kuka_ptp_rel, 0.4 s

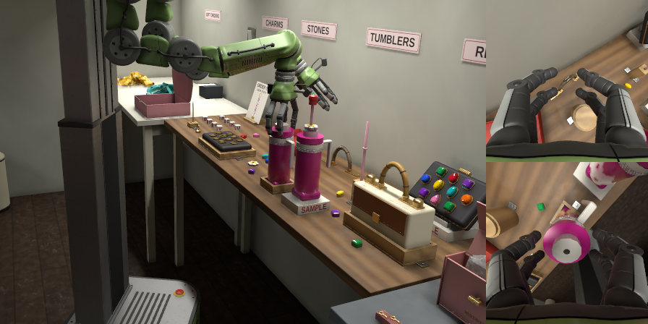R joints -18 -7 77 32 135 127 -94, 514 -52 203, 0 0 -100, -39 -92 0, 78, tips 19 -47 146, 18 47 147, -18 47 146, -18 -48 147. L joints 3 -7 49 67 27 -76 103, 679 200 240, 71 -7 -70, -9 -100 0, 30, tips 18 23 147, 18 -23 147, -18 -23 147, -18 23 147. Torso joints 832. Base. Camera 524 -1564 593, -8 94 -32, 99 9 3

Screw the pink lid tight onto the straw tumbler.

R: PTP_REL {A1 0.00, A2 0.00, A3 -0.03, A4 0.05, A5 -0.01, A6 0.02, A7 -0.02}
R: GRIP(60.1)
R: SET_thumb({thumb_x 0.0, thumb_y 10.7, thumb_z 0.0})
R: SET_index({index_x 0.0, index_y -11.3, index_z 0.0})
R: SET_middle({middle_x 0.0, middle_y -12.5, middle_z 0.0})
R: SET_ring({ring_x 0.0, ring_y 11.4, ring_z 0.0})
